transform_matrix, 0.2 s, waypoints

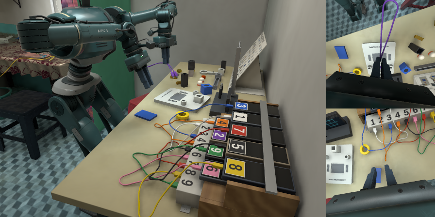R 427 -228 174, 42 0 -91, 0 -100 0, 24. L 400 70 182, 8 -5 -100, 49 87 0, 5. Base. Camera 757 -1032 503, -28 85 -45, 95 32 1
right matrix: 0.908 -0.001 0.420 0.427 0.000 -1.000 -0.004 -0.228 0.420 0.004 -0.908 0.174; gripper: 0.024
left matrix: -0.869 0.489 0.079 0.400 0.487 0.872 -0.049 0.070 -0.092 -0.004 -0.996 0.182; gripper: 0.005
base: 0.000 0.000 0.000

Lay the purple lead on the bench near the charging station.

right matrix: 0.908 0.005 0.420 0.427 0.006 -1.000 -0.001 -0.233 0.420 0.003 -0.908 0.170
left matrix: -0.856 0.511 0.079 0.386 0.508 0.860 -0.054 -0.074 -0.095 -0.006 -0.995 0.158; gripper: 0.000
